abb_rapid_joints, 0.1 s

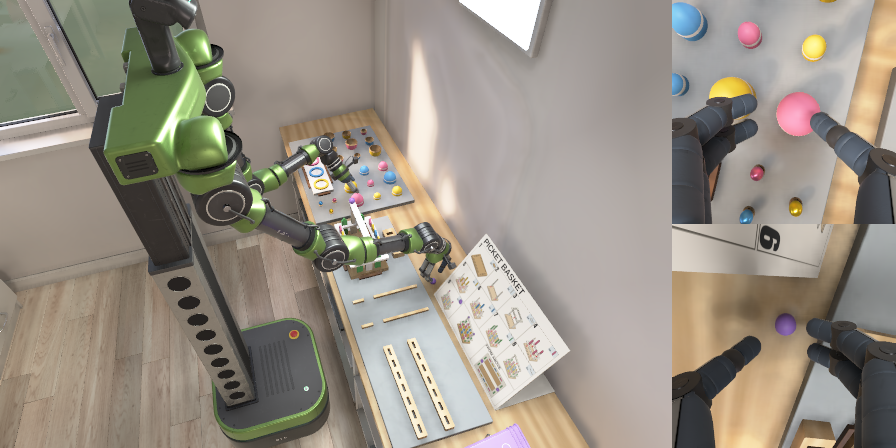R joints -9 30 46 9 -38 165, 683 -116 813, -2 -1 -100, -95 -31 2, 38, tips 0 -28 145, 12 27 146, -12 27 147. L joints 27 -1 94 40 -83 59, 530 366 868, 45 18 -88, 16 -98 -12, 43, tips 0 31 145, 12 -30 146, -12 -29 146. Torso joints 721. Base. Camera 178 -983 2070, 13 69 -71, 96 -26 -7
T_ROB_R: MoveAbsJ [-8.9,30.2,45.9,9.2,-38.1,165.4], vmax, fine, tool0;
T_ROB_R: g_MoveTo 37.6;
T_ROB_R: Set_thumb [0.0,-28.1,145.0];
T_ROB_R: Set_index [11.5,26.6,146.4];
T_ROB_R: Set_middle [-11.5,26.8,146.6];
T_ROB_L: MoveAbsJ [27.3,-0.6,94.4,40.1,-83.0,58.7], vmax, fine, tool0;
T_ROB_L: g_MoveTo 43.4;
T_ROB_L: Set_thumb [0.0,30.9,145.3];
T_ROB_L: Set_index [11.5,-30.0,146.3];
T_ROB_L: Set_middle [-11.5,-29.3,146.1];
Set_torso [721.0];
Set_base [0.0,0.0,0.0];

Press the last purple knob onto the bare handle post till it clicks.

T_ROB_R: MoveAbsJ [-8.9,30.2,46.0,9.2,-38.1,165.4], vmax, fine, tool0;
T_ROB_R: g_MoveTo 37.8;
T_ROB_R: Set_thumb [0.0,-28.3,145.1];
T_ROB_R: Set_index [11.5,26.7,146.3];
T_ROB_R: Set_middle [-11.5,26.5,146.5];
T_ROB_L: MoveAbsJ [27.4,-0.6,96.5,40.0,-84.6,59.9], vmax, fine, tool0;
T_ROB_L: g_MoveTo 43.7;
T_ROB_L: Set_thumb [0.0,31.2,145.0];
T_ROB_L: Set_index [11.5,-30.4,146.3];
T_ROB_L: Set_middle [-11.5,-29.4,146.1];
Set_torso [708.1];
Set_base [0.1,0.1,0.0];
